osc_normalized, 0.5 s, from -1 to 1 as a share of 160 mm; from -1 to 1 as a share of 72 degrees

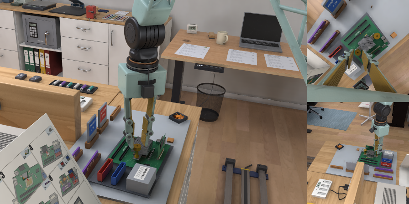R 506 -452 114, 0 0 -100, -81 -59 0, 34. Base. Camera 290 388 682, 18 -87 -45, -97 -24 7

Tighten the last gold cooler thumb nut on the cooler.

[0.000, 0.000, -0.068, 0.000, 0.000, 0.003, 0.61, 0.000, 0.000, 0.000]
